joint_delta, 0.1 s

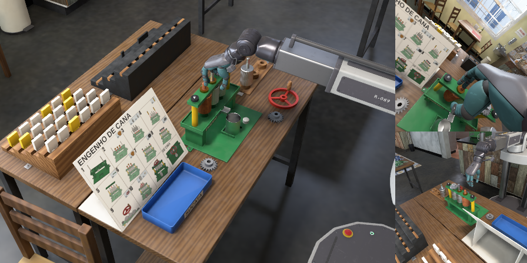R joints -5 97 152 -4 -60 7, 785 71 298, -1 0 -100, 100 -2 -1, 44, tips 15 18 122, 24 77 123, 7 77 123, -8 31 78, -18 33 70. Torso joints 707. Base. Camera 215 1208 1324, 35 -62 -70, -87 -49 0

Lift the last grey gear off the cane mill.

R542513516527489452501t500500500i500500500m500500500r500500499l500500501 B500500500
